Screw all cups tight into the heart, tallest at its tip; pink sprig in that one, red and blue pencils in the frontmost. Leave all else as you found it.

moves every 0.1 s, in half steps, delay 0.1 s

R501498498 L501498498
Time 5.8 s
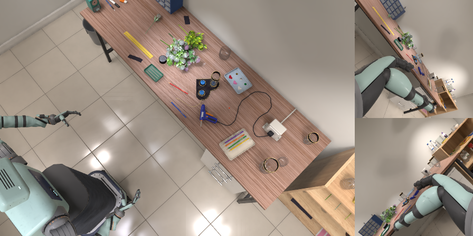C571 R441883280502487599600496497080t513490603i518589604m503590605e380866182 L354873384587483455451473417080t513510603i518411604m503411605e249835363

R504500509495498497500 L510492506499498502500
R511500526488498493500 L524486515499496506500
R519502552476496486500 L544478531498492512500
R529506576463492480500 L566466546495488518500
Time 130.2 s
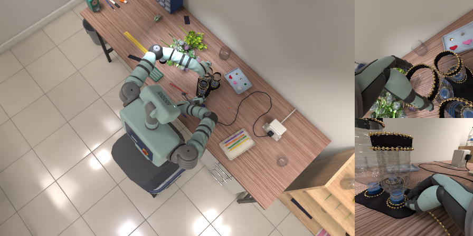C571 R552927445524566571597480485004t513531604i518547605m503548605e556857378 L559887473500600500449500414080t513508603i518415605m503416605e476832474

L500502500500608500500
L500502500500608500500
L499502502498608499500
L501502503498608499500
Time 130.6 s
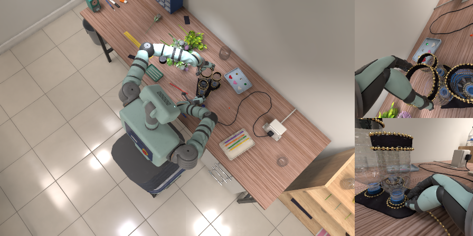C571 R552927445524566571597480485004t513531604i518547605m503548605e556857378 L559887473499600500401499490079t514508604i518415605m503416605e463834479

L502502501498608499500t498490502i499510502m501507501
Rm499500501 L502502501498608499500
L502502501497608501500t496490502
L502500501499608502500
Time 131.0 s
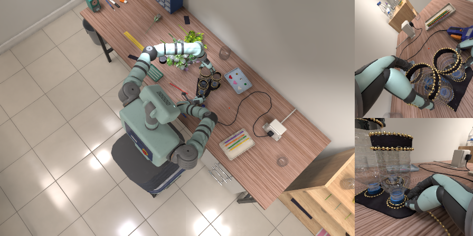C571 R552927445524566571597480485004t513531604i518547605m503548605e556857378 L559887474500600500418500558080t515508603i518415605m504416605e470840475

L501500498500584500500
L501502498500540500500
hold
L498500499499502502500
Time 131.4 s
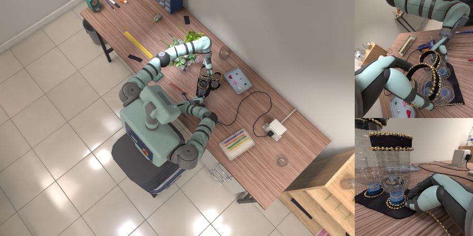C571 R552927445524566571597480485003t513531604i518547605m503547605e556857378 L559887474501600500463500593080t514509603i519415605m504416606e488840466

Rm500501500 Lt496489502
hold
Lt498494501i500505501m500503500
Lt501500500i500501500m499500500
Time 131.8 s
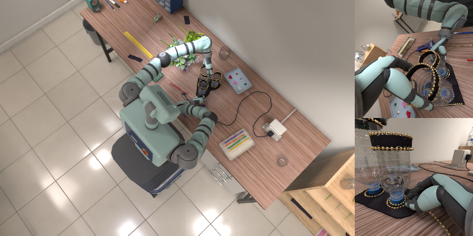C571 R552927446524566571597480485004t513531604i518547605m504548605e556857378 L559887474500600500465500593080t513509603i518415605m504416606e488839465

Rm499500501 Lt500501500i500499500m500499500
Lt500501500i500499500m500499500
Lt500502500i500499500m500498500
Lt500502500i499499500m500498501
Lt499506496i499494496m500491497
Lt499510493i499488492m500488494
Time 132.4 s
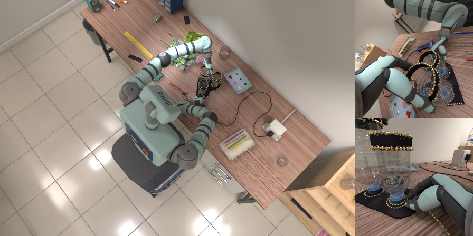C571 R552927445524566571597480485004t513531604i518547605m503547605e556857378 L559887474500600500465501594080t514513602i519410604m504413606e489839465

Lt499508495i499487491m500491495
Lt500503498i499493494
Li500500499
Lt502498501i500503503
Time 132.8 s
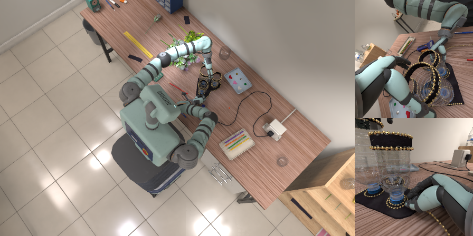C571 R552927445524567571597480485003t513531604i518547605m503547605e556857378 L559887474500600499464501593080t513521597i518399596m504402601e489840465

Rm499501502 Lt500499501
hold
L499498497500478500500t499500500
L499498497502438501500i500501500
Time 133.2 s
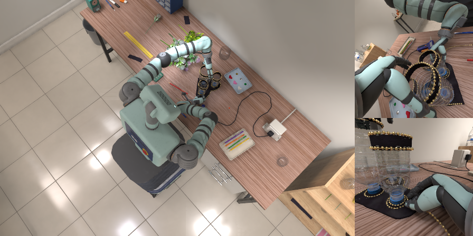C571 R552927445524567571597480485003t513531604i518547605m503547605e556857378 L559887474500600499464501593080t513520599i518401599m504402600e489840465

Rm500503502 L498498499502412501500
L498498499501404498500
L499498497499402497500
L499496497499402497500
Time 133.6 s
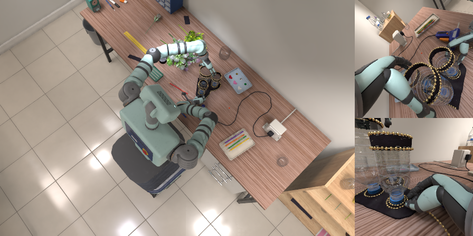C571 R552927445524567570597480485003t513531604i518547605m504547605e556857378 L559888474499600501419499558080t513519598i518402599m504402600e471841475

Rm499503502 L499498497498402499500
L502498497498404499500
L502498497500404500500
L501496498500402500500
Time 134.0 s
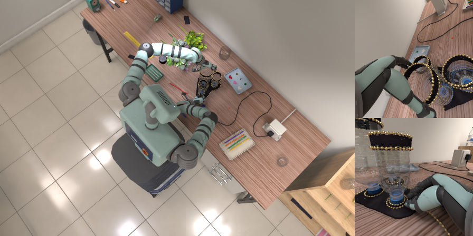C571 R552927445524567571597480485003t513531604i518547605m504547605e556857378 L559888474499600500401499488080t513519598i518402599m504402600e463834479

L503496499501400498500
L503496499503402499500
L501496498502402501500
Rm499503502 L501496498501400503500
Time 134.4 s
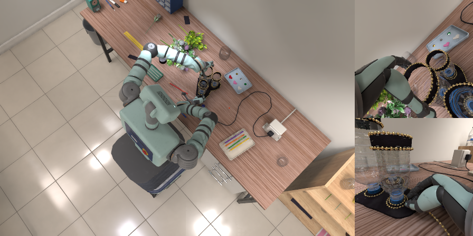C571 R552927445524567570597480485003t513531604i518547605m504547605e556857378 L559887474500600499434500424080t513519598i518402599m504402600e472831476

L501496498501402503500
L501498498502402501500
L501496498502424501500
L499496497501464503500
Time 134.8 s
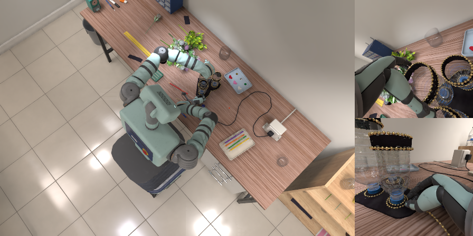C571 R552927445524567571597480485004t513531604i518547605m504547605e556857378 L559887474501600499503499400080t513519598i518402599m504402600e488829467

hold
hold
hold
hold
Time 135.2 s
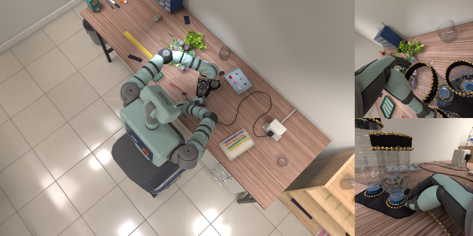C571 R552927445524567571597480485004t513531604i518547605m504548605e556857378 L559887474500600500519500402080t513519598i518402599m504402600e491828465

Lt500498501i500503502m500503502
Lt500496502i500505503m500505503
Li500506503m500505503
Lt500497502i500506503m500505503
Lt500498501i500505502m500505502
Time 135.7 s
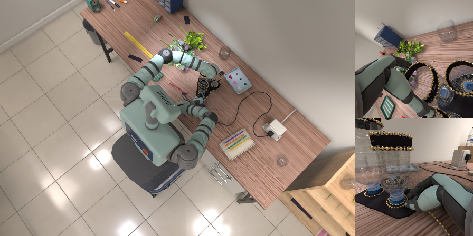C571 R552927445524567571597480485004t513531604i518547605m504548605e556857378 L559887473500600500519500402080t513517600i518406602m504406603e491828465

Rm499502501 Lt500498501i500504502m500505501
Lt500496502i500499500m500505501
Lt500496502m500504500
Lt500496502m500502500
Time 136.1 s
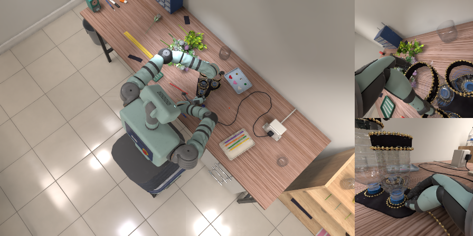C571 R552927445524567571597480485004t513531604i518547605m503548605e556857378 L559887474500600500519500402080t513514601i518409603m504411605e491828465

Lt500496502m500501500
Rm499501502 Lt500496502
Lt500498501i500504502m500503501
Lt500492502i500507503m500505501
L500498500t500487503i500511503m500508501
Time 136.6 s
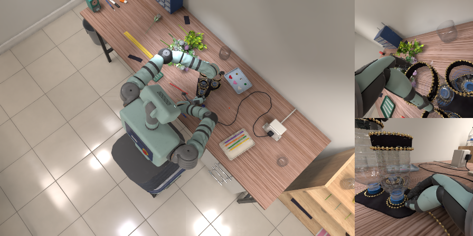C571 R552927445524567571597480485004t513531604i518547605m503548605e556857378 L559887473500600500519500402080t512511603i518408603m504412605e491828465

L500498500500506500500t501485503
L501500498500540500500t501488503i500507502m500504500
L499502497500576500500t501493503i500502501m500501500
L499502497500592500500
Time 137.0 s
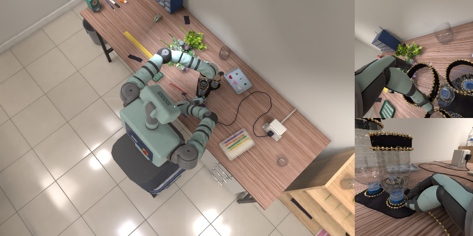C571 R552927445524567571597480485004t513531604i518547605m503548605e556857378 L559887474500600500506500400080t513511602i518411604m504415606e489828467

L499502497499596502500t499493503e430516539
L499502497499596502500
L501502498498596499500
L500502500498596499500
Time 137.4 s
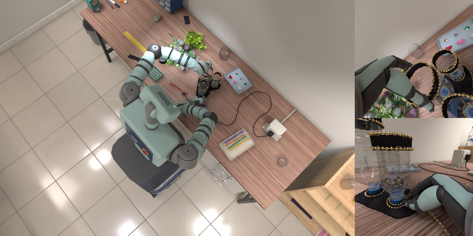C571 R552927445524567570597480485004t513531604i518547605m503547605e556857378 L559887473499600500433500425080t513509604i518409604m504413605e470833477

L498502499498596499500
L498502499498596499500
L500502500499596502500
L500502500499596502500t499496501i500505502m500504501
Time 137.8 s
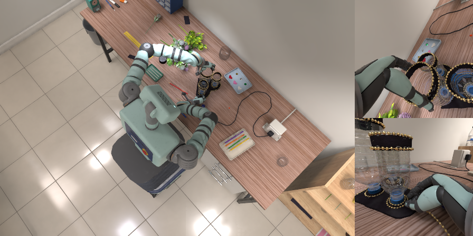C571 R552927445524567570597480485004t513531604i518547605m503547605e556857378 L559887474499600500401499488080t513509604i518409603m504412605e463835479

L500502500498596499500
Rm500502501 L500502500498596499500
L501502498500590500500m500504500
L499502497500556500500
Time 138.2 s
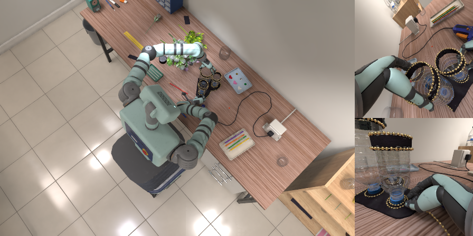C571 R552927445524567570597480485003t513531604i518547605m503547605e556857378 L559887474500600500413500549080t514509604i518409603m503413606e468840476

L499502497500520500500t496496501
Rm499502502
hold
L498502499501506503500
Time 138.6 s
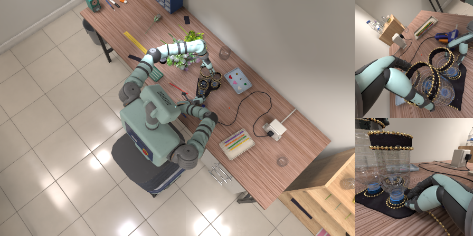C571 R552927445524567570597480485003t513531604i518547605m504547605e556857378 L559887474501600500427501568080t514510604i517409603m503414605e473841474

L498502499501526503500t495495501m502502501
L499502497500544500500
Rm499503502 L497502496500534500500
hold
